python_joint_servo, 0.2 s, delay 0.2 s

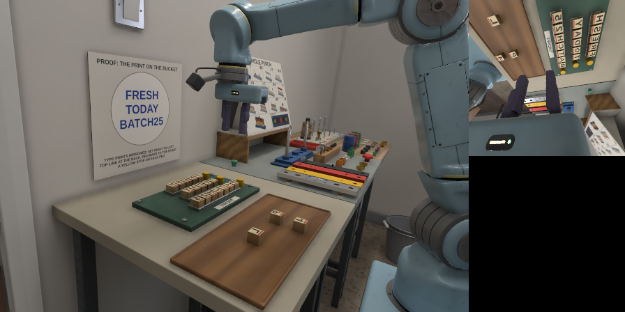R joints -31 15 -15 88 -24 92 79, 496 156 200, 0 0 -100, 100 -1 0, 31. Torso joints 331. Camera 170 663 291, 50 -83 -25, -84 -53 8
arm.servo_j([-0.540, 0.259, -0.254, 1.540, -0.412, 1.610, 1.380])
arm.gripper.move(0.031)
torso.move(0.331)

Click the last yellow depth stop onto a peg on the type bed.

arm.servo_j([-0.542, 0.258, -0.253, 1.538, -0.414, 1.616, 1.380])
